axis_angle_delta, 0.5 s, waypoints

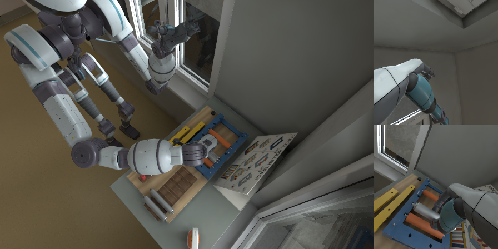R 854 40 921, 0 5 -100, 11 99 5, 22, tips 21 38 153, 30 79 155, 6 80 155. L 585 126 1449, 18 -66 73, -78 -55 -30, 119, tips 21 14 152, 30 -130 154, 6 -130 154. Base. Camera 1028 -362 1937, -29 39 -87, 78 62 2

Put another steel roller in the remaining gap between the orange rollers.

right position: 0.7 8.8 -1.7; rotation: 0.94 -0.31 -0.11 1.8; gripper: 0.7; thumb: 0.2 2.0 -0.6; index: 0.0 -1.3 -0.4; middle: 0.0 -0.7 -0.2
left position: 0.0 0.1 -0.1; rotation: 0.93 -0.24 -0.28 0.1; thumb: 0.0 0.0 0.0; index: 0.0 0.0 0.0; middle: 0.0 0.0 0.0
base: 0.0 0.0 0.0
